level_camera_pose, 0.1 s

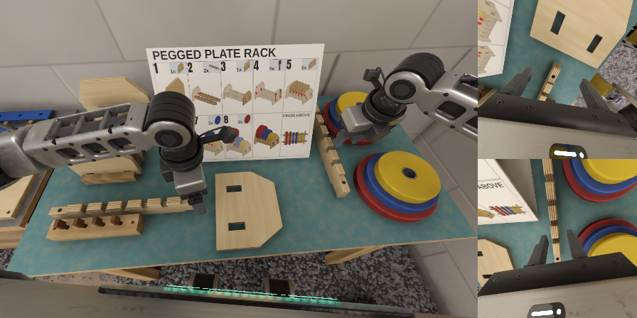R 271 410 333, -3 98 19, 98 -1 20, 37. L -93 417 202, 0 100 0, 28 0 -96, 94. Base. Head 4 56. Camera 525, 0 83 56, 100 0 0
R568603333497598519598499520037 L477604301500600500528500404094 B500500500 E500500

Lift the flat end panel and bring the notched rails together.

R565608341498597524599500511032 L488611300500600500518500402091 E500499
